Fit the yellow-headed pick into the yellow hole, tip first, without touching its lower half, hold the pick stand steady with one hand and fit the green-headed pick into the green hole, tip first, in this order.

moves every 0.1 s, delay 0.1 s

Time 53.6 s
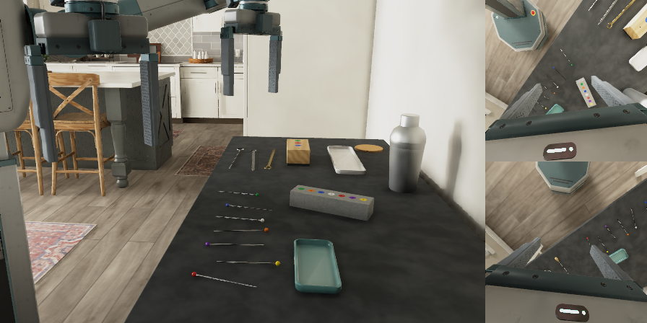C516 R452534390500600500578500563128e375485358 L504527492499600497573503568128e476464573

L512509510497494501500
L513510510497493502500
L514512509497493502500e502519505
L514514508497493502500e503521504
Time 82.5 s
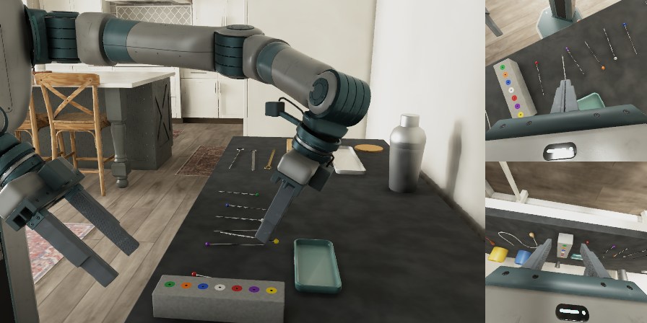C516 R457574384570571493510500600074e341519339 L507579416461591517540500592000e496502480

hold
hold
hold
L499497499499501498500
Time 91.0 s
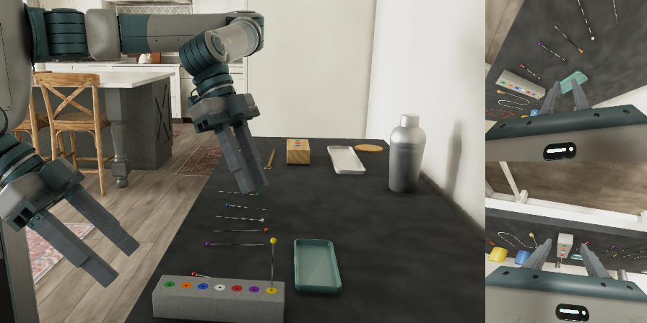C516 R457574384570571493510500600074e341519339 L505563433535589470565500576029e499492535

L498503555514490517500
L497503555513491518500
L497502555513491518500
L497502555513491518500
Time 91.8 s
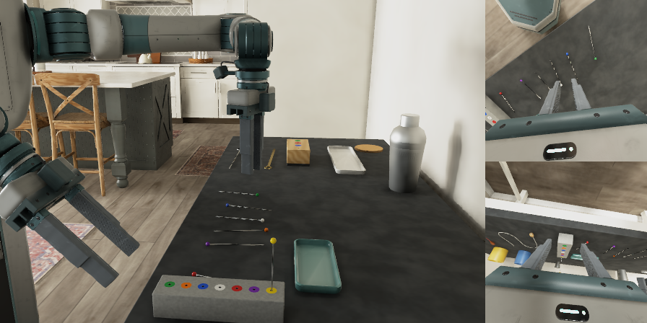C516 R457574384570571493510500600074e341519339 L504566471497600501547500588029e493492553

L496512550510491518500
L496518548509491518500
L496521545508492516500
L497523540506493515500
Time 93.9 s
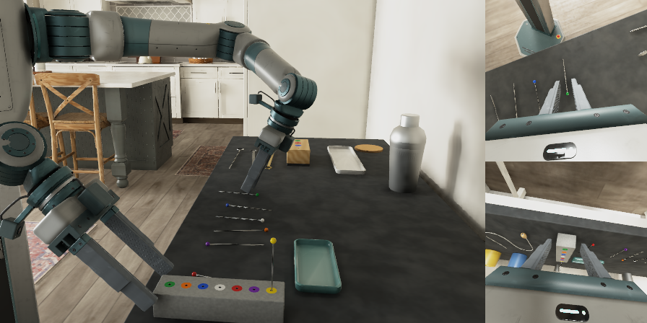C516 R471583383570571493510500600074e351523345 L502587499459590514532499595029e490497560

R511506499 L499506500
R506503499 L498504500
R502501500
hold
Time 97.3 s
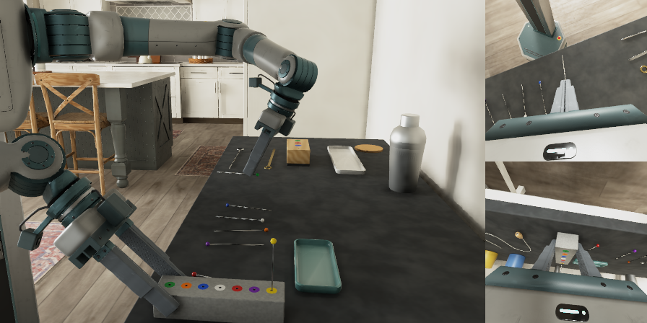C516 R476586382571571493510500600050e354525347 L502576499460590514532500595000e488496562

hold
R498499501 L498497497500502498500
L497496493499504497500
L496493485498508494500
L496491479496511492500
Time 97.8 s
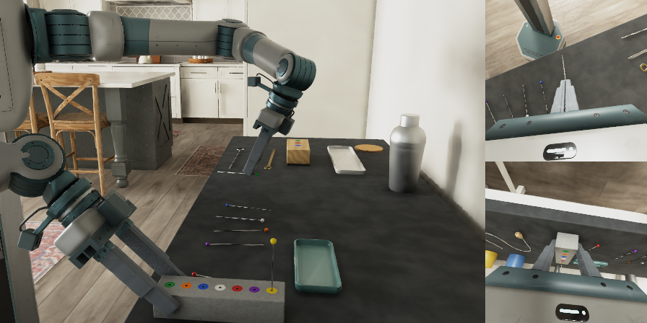C516 R476586382571570493510500599050e354525347 L502576497462591515535500594000e489496562

L495489471495515489500
L494487467493517488500
L493486463492519488500
L493485462491519488500
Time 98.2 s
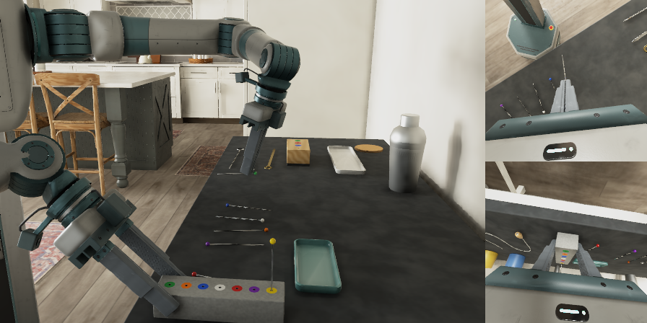C516 R476586382571570493510500599050e354525347 L501572488476596514551500586000e490495559

L493486461491519488500e507492483
L493486461490519489500e506492485
L493487460489519489500e506492485
L492488460488519490500
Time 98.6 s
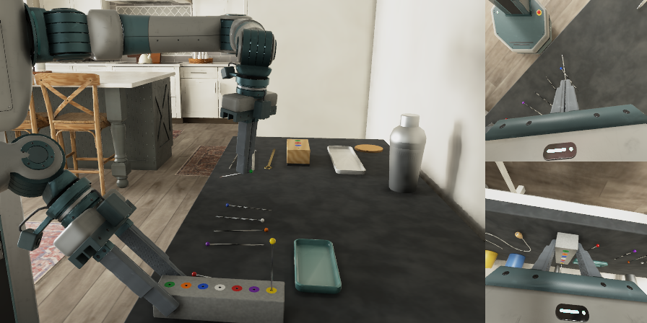C516 R476586382571570493510500600050e354525347 L499568476491599509567500574000e492492554

L492489459488519490500
L491491459488519491500
L491491459487519492500
L490492459486519493500
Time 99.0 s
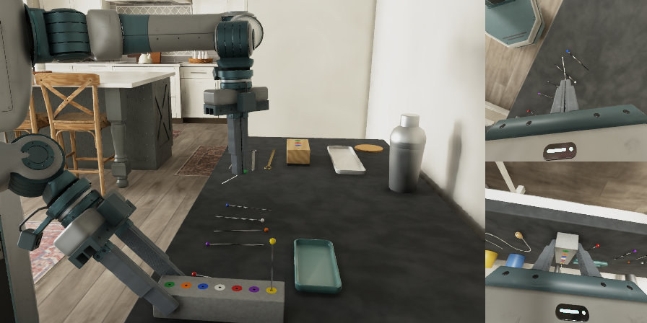C516 R476586382571570493510500599050e354525347 L497565460504600494583500555000e494491550

L490491459486519494500
L489491459486519494500
L489490459485519495500
R499499500 L488490459485519496500
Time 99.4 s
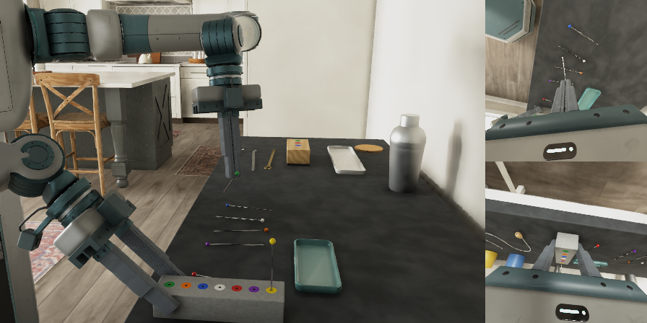C516 R476586382571570493510500600050e354525347 L494562446508597477594500535000e495491546

L488490459484519496500
L488490459484519497500
L487490459484519498500e502501492
L487490459484519499500
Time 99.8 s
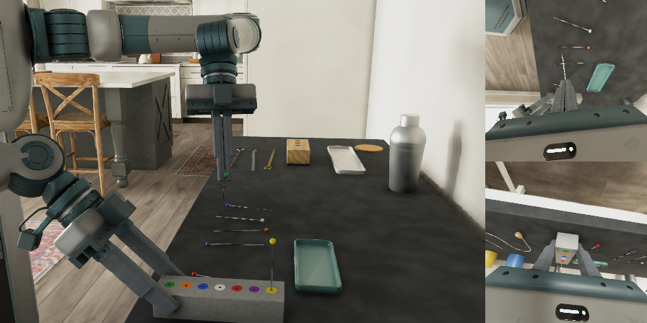C516 R476586382571570493510500600050e354525347 L490559432505591459599500513000e496492544

L486490459484519500500
L486490459484519501500
L486489460484519502500
L486489460484518502500
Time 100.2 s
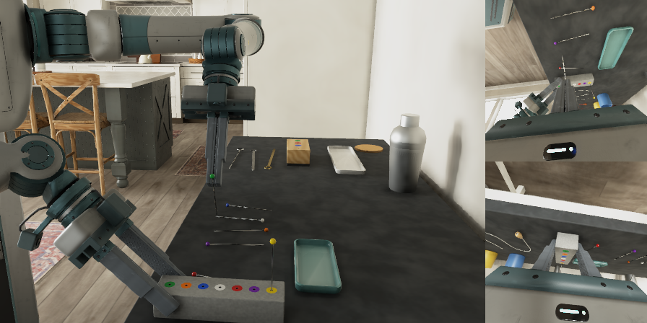C516 R476586382571570493510500600050e354525347 L487557420495583445600501493000e497493541

L485490461485518503500
L484492461485519504500
L484495461485519505500
L484498461485519506500
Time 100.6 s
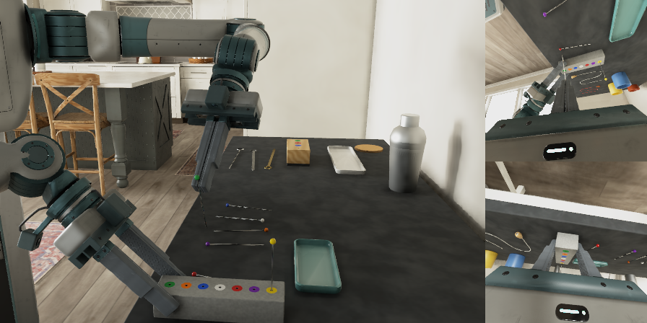C516 R476586382571570493510500600050e354525347 L482554404477571433595501468000e499496535

L484500462485518506500
L484501464486518507500e502532464
L485503466487517507500e500534462
L486505469488516507500e498534462
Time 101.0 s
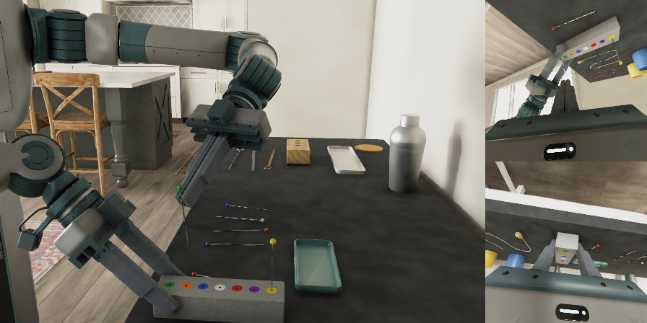C516 R476586382571570493510500600050e354525347 L477554392456557430585501448000e500504525

L488508476491513506500
L490511484493509504500
L494511491496505502500
L496509496
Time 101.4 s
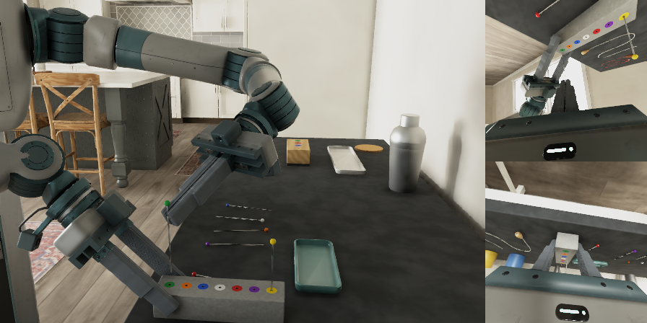C516 R476586382571570493510500600050e354525347 L474557383443547432577501436000e499514513

L498505499
L498502500
hold
hold
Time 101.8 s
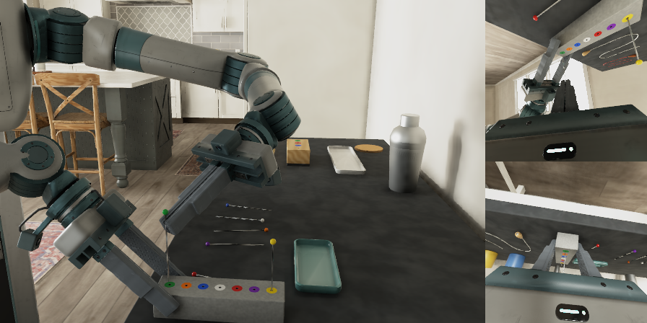C516 R476586382571570493510500600050e354525347 L473559383442545433576500435000e499517512

L499500500
L500502500
L500503500
L499504501
L499504501
L499504501
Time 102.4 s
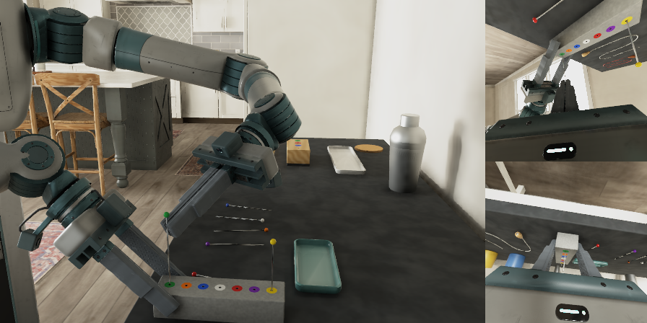C516 R476586382571570493510500600050e354525347 L474561383442546433576500435000e499518512

hold
L498501500
hold
hold
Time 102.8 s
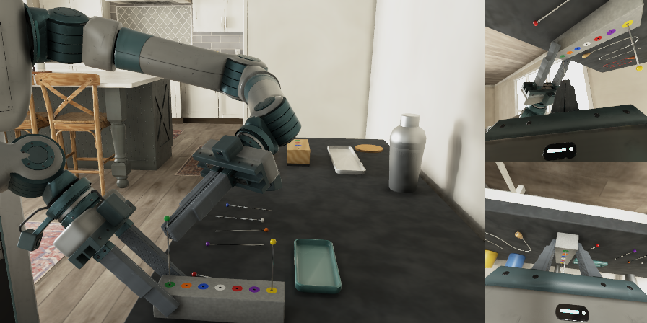C516 R476586382571570493510500600050e354525347 L474562383442546432576500435000e498519512

L499503500
L499506500
L499510500
L498511501
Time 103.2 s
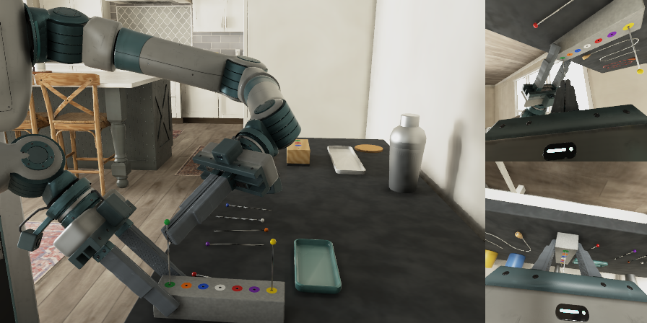C516 R476586382571570493510500600050e354525347 L474563383442546433576500435000e498519512

L498511501
L498510501
L499508500e499504496
L499505500e500502495
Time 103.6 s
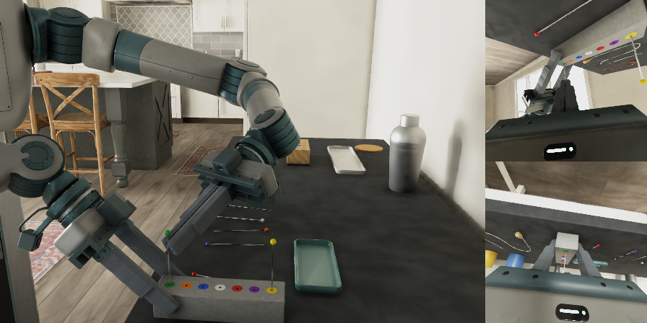C516 R476586382571570493510500600050e354525347 L474567383442546433576500435000e498522511

Le500501495
hold
hold
L498501500500500500528
hold
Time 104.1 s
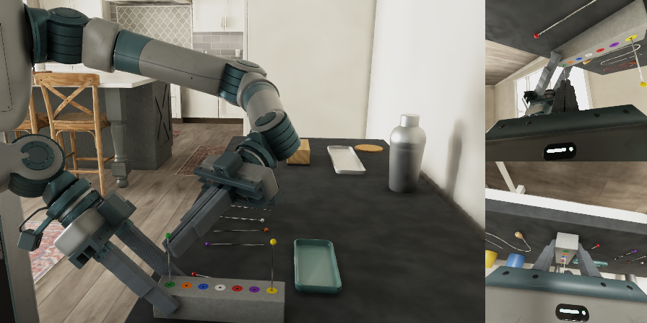C516 R476586382571570493510500600050e354525347 L474568383442545432576500435000e498522511

hold
hold
hold
hold
L499499501
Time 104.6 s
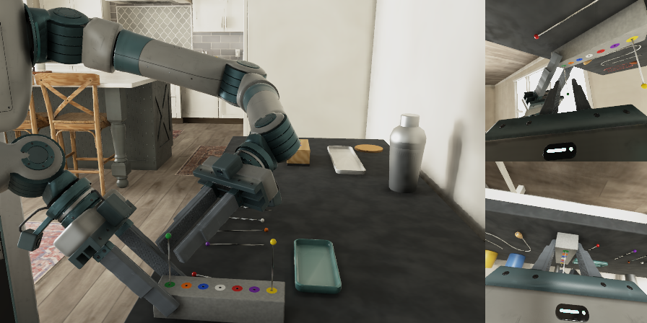C516 R476586382571570493510500600050e354525347 L474569383442545432576500435029e498522511

L500499502
L503497505
L506494509
L509490512
L511488514
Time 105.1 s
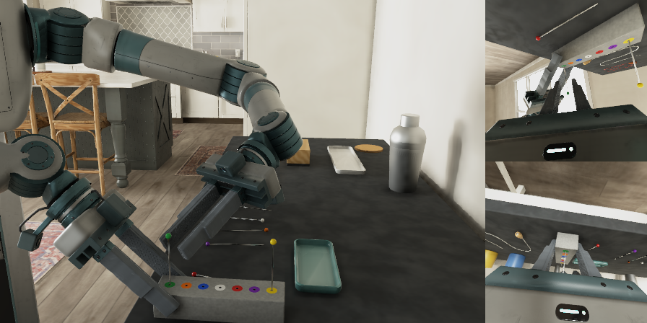C516 R476586382571570493510500600050e354525347 L475568385442545432576500435029e498522512

L511487514
L508489511
L505492508
hold
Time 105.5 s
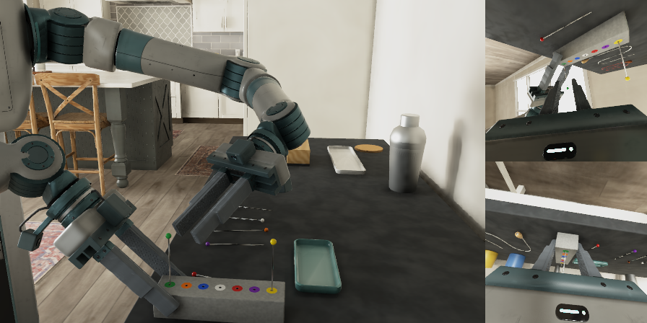C516 R476586382571570493510500599050e354526347 L479564389442545432576500435029e498520516

hold
hold
R498499500500500501524 L499497500502502499540
L499496500503503497540
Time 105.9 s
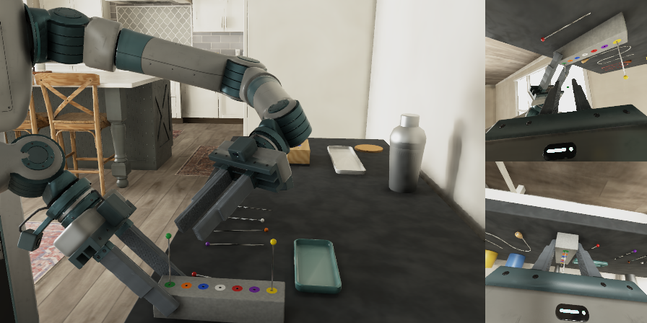C516 R476586382571570493510500599050e354526347 L479564390442545432576500435029e498520517

L499493500505506495531e504485482
R498499501 L498491501508509492500e504481477
R495498501 L500486500510513489500e504475468
R490495501 L500484501511515487500e503474464
